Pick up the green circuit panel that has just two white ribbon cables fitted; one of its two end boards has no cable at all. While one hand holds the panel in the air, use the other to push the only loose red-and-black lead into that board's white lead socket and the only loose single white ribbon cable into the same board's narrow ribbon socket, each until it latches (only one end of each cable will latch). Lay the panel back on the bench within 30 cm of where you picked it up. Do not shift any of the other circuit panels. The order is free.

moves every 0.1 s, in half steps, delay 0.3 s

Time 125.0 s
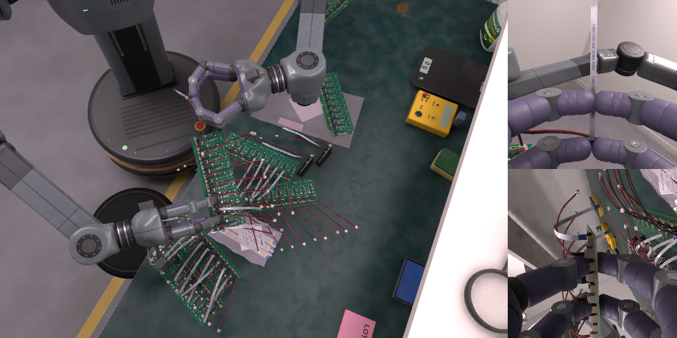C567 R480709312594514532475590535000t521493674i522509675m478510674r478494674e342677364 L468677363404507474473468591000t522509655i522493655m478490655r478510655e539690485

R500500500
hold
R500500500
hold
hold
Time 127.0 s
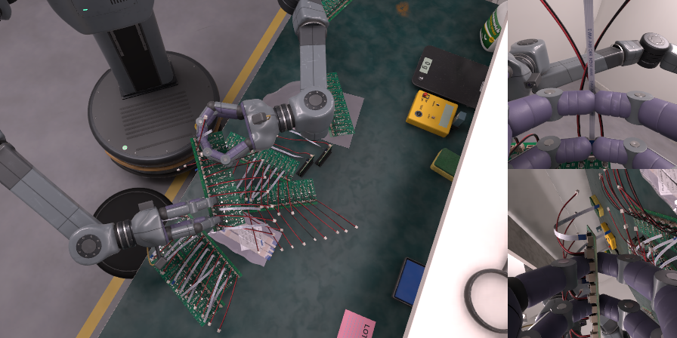C567 R480710312594514532475590535000t521493674i522509675m478510674r478494674e342677364 L472686343404511476473469591000t522508655i522494655m478491655r478510655e535695465

L501504503501500496500
L498504503501500496500
L498504503501500496500
L499504502501500496500
hold
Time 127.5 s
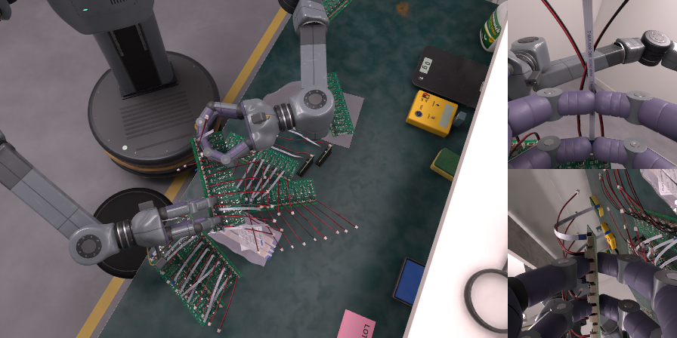C567 R480710312594514532475590535000t522493675i522509675m478510674r478494674e342677364 L472687344404514476473469591000t522508655i522494655m478490655r478510655e535695465

hold
hold
L497502501499500502500
L494504501
L494504501
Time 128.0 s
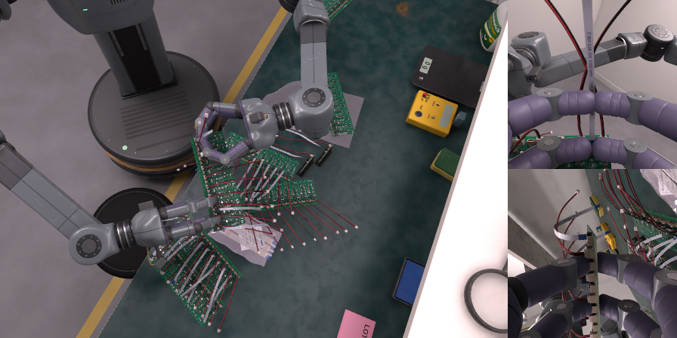C567 R480710312594514532475590534000t522493675i522509675m478510674r478494674e342677364 L472688344404516476472469591000t522508655i522494655m478490655r478510655e535694466

L497502501
hold
hold
L499502502499500502500
L499506502498500503500
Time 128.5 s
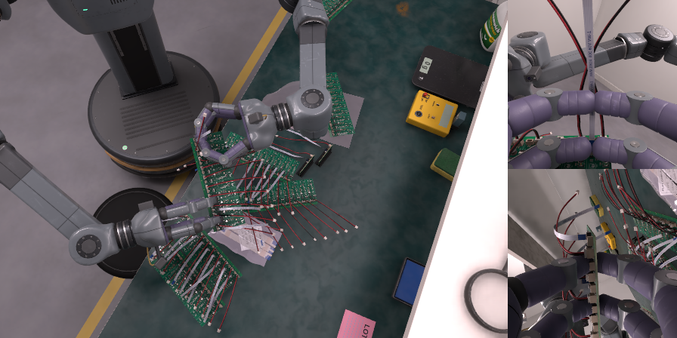C567 R480710312594514532475591534000t522493675i522509675m478510674r478495674e342677364 L471688344404515476472470591000t522508655i522494655m478490655r478510655e535695466

L499506502498500503500
L501506503498500503500i500507496m500505498
L501508503498498503500
L499508502498498503500
hold
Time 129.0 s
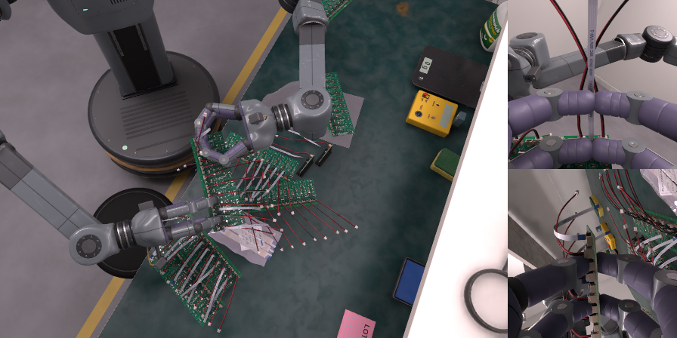C567 R480710312594514532475591534000t522493675i522509675m478511674r478495674e342677364 L471689345404513475473471592000t522508655i522494655m478493654r478508654e535696467

hold
hold
L500498500t500498499i500503499m500500501r500499500
L503494499t500499499i500502499m500499500r500499500
L501494498r500499500
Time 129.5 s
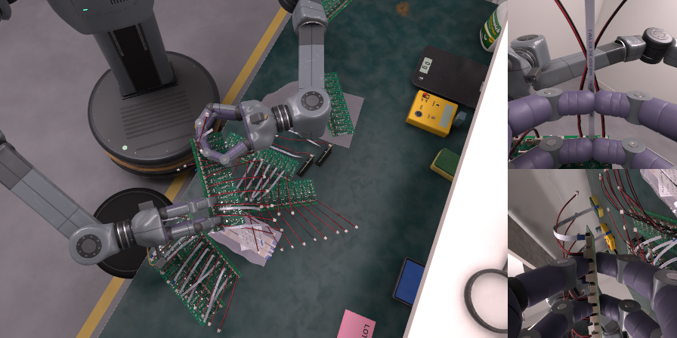C567 R480710312594514532475591533000t522493675i522508675m478511674r478495674e342677364 L471690345404511474472471592000t522508655i522494655m478493654r478508654e535696468

L501494498t500499499r500499499
L507494500i500502499
L513494502t500499499m500501500
L517496504
L517496504r500499500
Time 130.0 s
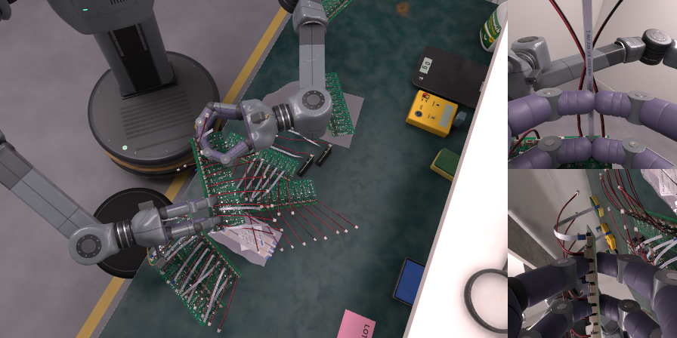C567 R480709312594514532475591534000t522493675i522509675m478510674r478495674e342677364 L472688345404511475472471592000t522509656i522493656m478491655r478508655e535696467

L515496506
L514496505m500502500
hold
L502500501r500498499
L500500500m500501499
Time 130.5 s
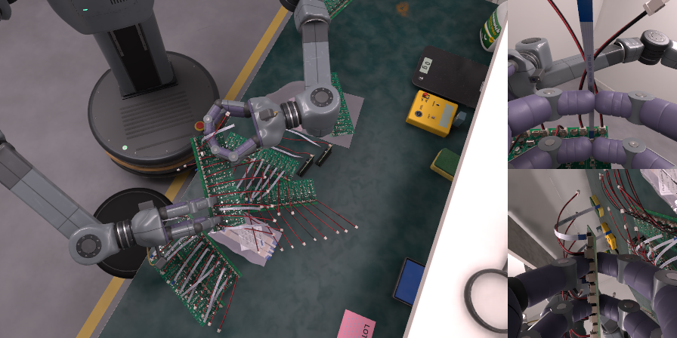C567 R480709312594514532475590535000t522493675i522509675m478510674r478494674e342677364 L477687346404511474472471592000t522509656i522493656m478491655r478508655e536696468

Lt500499499
R498500499
R489498498 L503500502
R479498495 L508498503
R470498491 L512498503
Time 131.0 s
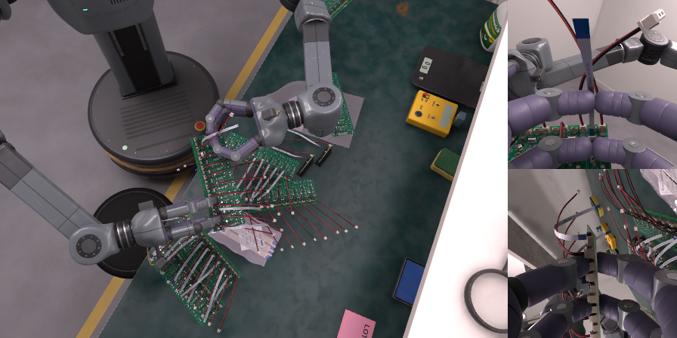C567 R480710312594514532475590535000t522493675i522509675m478510674r478494674e342677364 L477687346404511474472471592000t522509656i522493656m478492655r478508655e536696468

R465498488 L514498505
R460498487e478488500 L514498505
R462500488e480490501 L514498505e503492502
R462498488 L515498506
R464498490 L514498505
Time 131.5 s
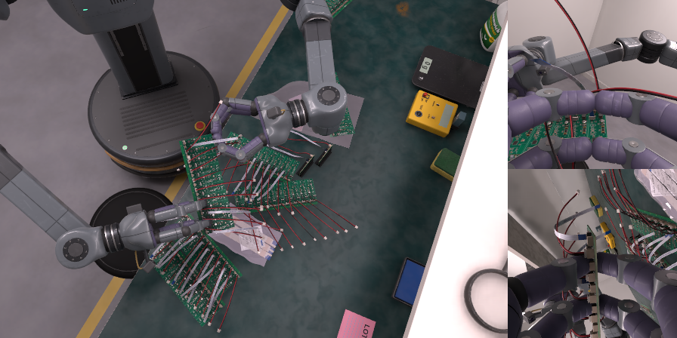C567 R473709310594514532475590535000t522493675i522509675m478510674r478494674e338676364 L480687347404511474472471592000t522509656i522493656m478492655r478508655e536695469

R468500490 L512500503
R477500494 L511498502
R488500497
hold
hold
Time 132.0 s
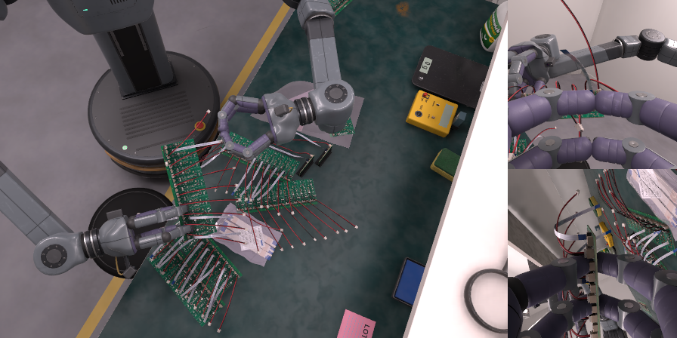C567 R462709307594514532475590535000t522493675i522509675m478510674r478494674e331675365 L484687348404511474472471592000t522509656i522493656m478492655r478508655e536694470

hold
L499502504515498506500t500500499i500499499m500500499r500500499
L502504508529496510500t500507500i500492500m500493500r500507500
L503504509534496514500t500515502i500484500m500487501r500514501
L502504508534496514500t500515501i500483500m500485501r500515501
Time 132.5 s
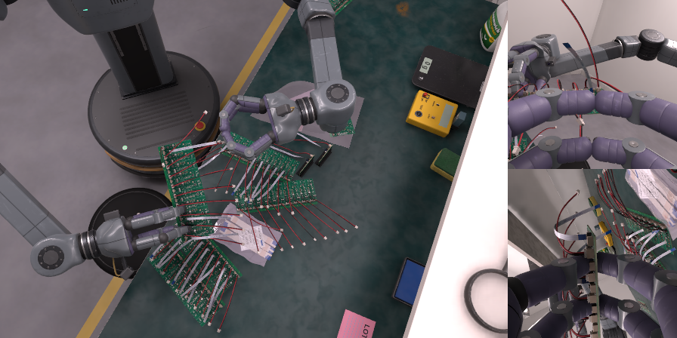C567 R462709307594514532475590535000t522493675i522509675m478510674r478494674e331675365 L484687348404511474472466590000t522510655i522493656m478491655r478508655e536694470

L502504508534496514500i500488500
L500504510534496514500t500503499
L500504510535496512500
L502504508534494511500
L502504508533494513500t500499500e505488521
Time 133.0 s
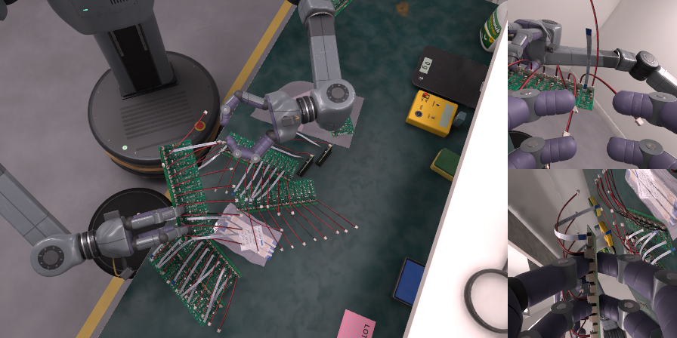C567 R462709307594514532475590535000t522493675i522509675m478510674r478494674e331675365 L485688350404507473475435572031t522526656i522475656m478476656r478524656e537694474

L499504509534496514500i500501500
L497502508534496514500
L495504507534496514500
L497504508533496513500
L497502508533496513500
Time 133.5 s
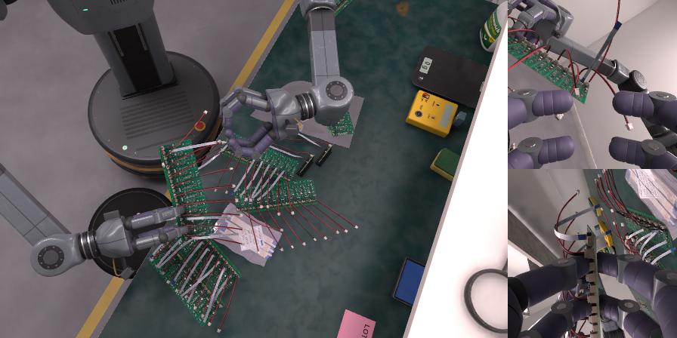C567 R462709307594514532475590535000t522493675i522509675m478510674r478494674e331675365 L485689353405504471482413545030t522525656i522475656m478476656r478524656e538691478

R497498501 L495504507535494512500
L494506508535496512500
L494504508533496513500
L494502508533496513500
L497502508534494514500
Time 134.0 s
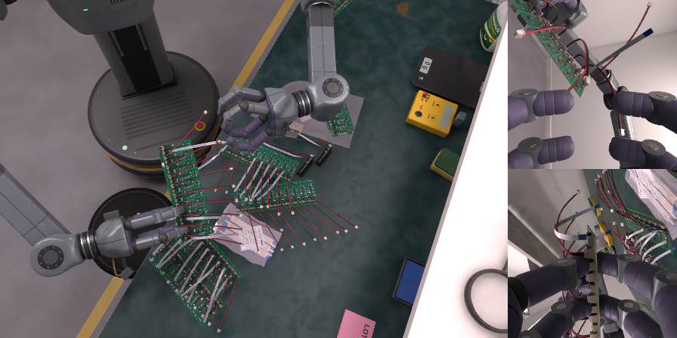C567 R462709307594514532475590535000t522493675i522509675m478510674r478494674e331675365 L484690354405503468493401513029t522525656i522476656m478476656r478524656e539690483

L495504507534494514500
L494504508533496513500
L495504507534496511500
L494504505534496511500
L488502504528496512500
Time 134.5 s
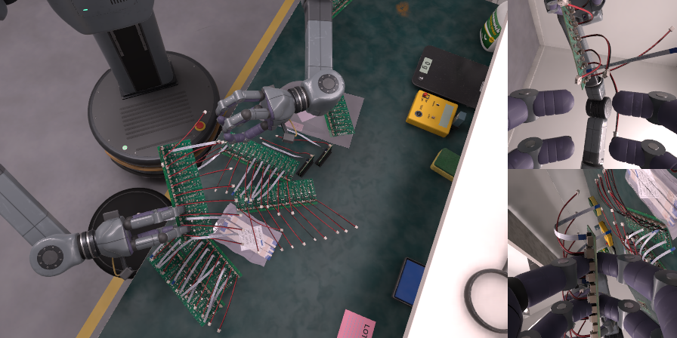C567 R462709307594514532475590535000t522493675i522509675m478510674r478494674e331675365 L483691356407502464506402481029t522525656i522476656m478476656r478524656e540688487

L476502496519498508500e501494503
L465502488512498503500e501496488
R500500500 L454500483
L449502479
L447500478
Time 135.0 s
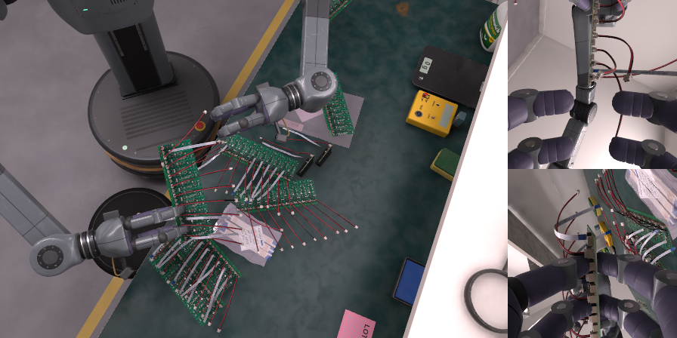C567 R462709307594514532475590535000t522493675i522509675m478510674r478494674e331675365 L478692356408503462515410459029t522525656i522476656m478476656r478524656e540687488

L447502478500500500500
L446502480
L450500481
L471500490
hold
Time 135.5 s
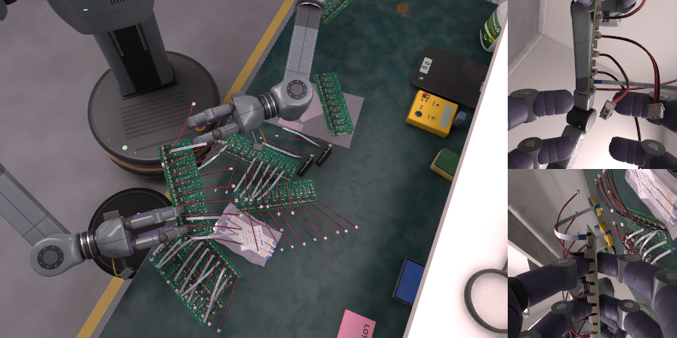C567 R462709307594514532475590535000t522493675i522509675m478510674r478494674e331675365 L463693350408503462515410458029t522525656i522476656m478476656r478524656e539690481

L502500501
hold
L498500499
L491498496
L485498494
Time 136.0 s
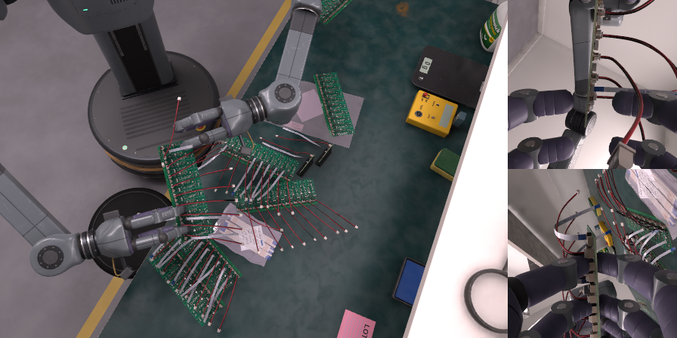C567 R462709307594514532475590535000t522493675i522509675m478510674r478494674e331675365 L459693348408503462515410458029t522525656i522476656m478476656r478524656e539691479

L483498493
L483498493
L480498494
L480498494e500496490
L483498493
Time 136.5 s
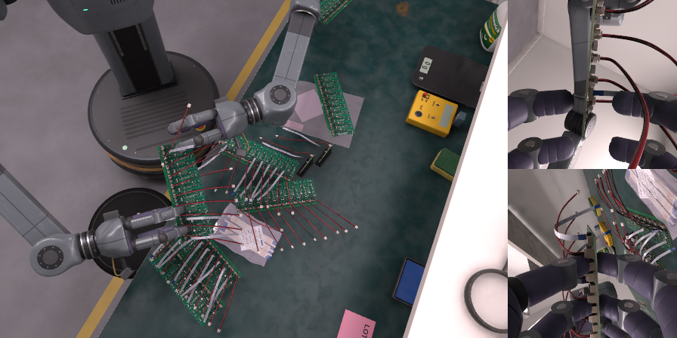C567 R462709307594514532475590535000t522493675i522509675m478510674r478494674e331675365 L455692347408503462515410458029t522525656i522476656m478476656r478524656e538692477

L483496493
hold
hold
hold
L497500501t500496500i500504500m500504500r500496500
